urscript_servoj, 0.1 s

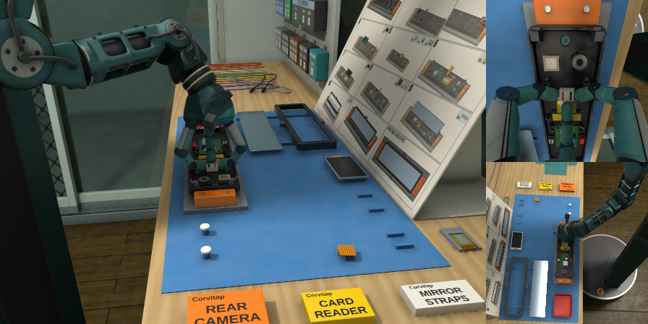R joints -70 -9 103 -38 -80 -109, 236 226 29, 1 -1 -100, -100 0 -1, 22, tips 0 -23 136, 19 11 136, -10 6 135. Torso joints 787. Base. Camera 594 -423 370, -37 83 -41, 92 40 -2
servoj([-1.2177, -0.1633, 1.8016, -0.6656, -1.4023, -1.8946])
rq_move(218)
set_thumb([0.000, -0.023, 0.136])
set_index([0.019, 0.011, 0.136])
set_middle([-0.010, 0.006, 0.135])
set_torso([0.787])
set_base([0.000, 0.000, 0.0000])

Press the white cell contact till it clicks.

servoj([-1.2175, -0.1634, 1.8047, -0.6654, -1.4045, -1.8967])
rq_move(196)
set_thumb([0.000, -0.026, 0.136])
set_index([0.023, 0.013, 0.136])
set_middle([-0.021, 0.012, 0.136])
set_base([0.000, 0.000, -0.0001])
